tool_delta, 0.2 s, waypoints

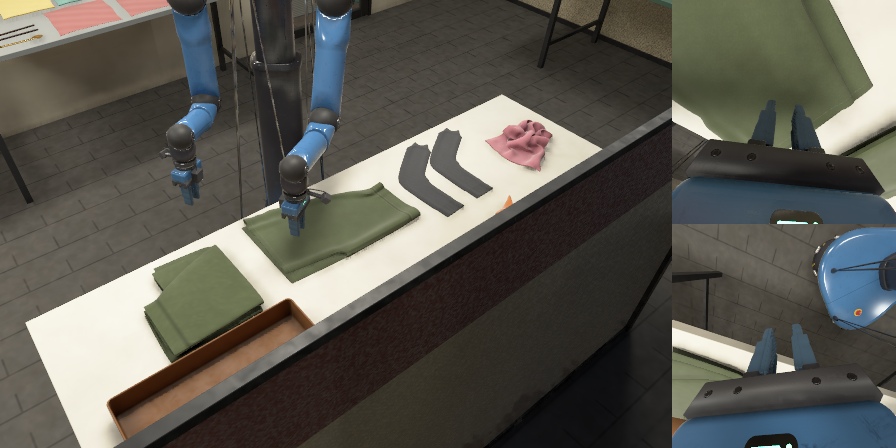R -453 1174 1346, -2 100 -4, 36 5 93, 25. L -117 1174 1209, 0 100 1, -36 0 -93, 25. Base. Camera 1246, 0 69 72, 100 0 0

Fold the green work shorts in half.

R400517499497500527513 L509523500499500527513 B500500499
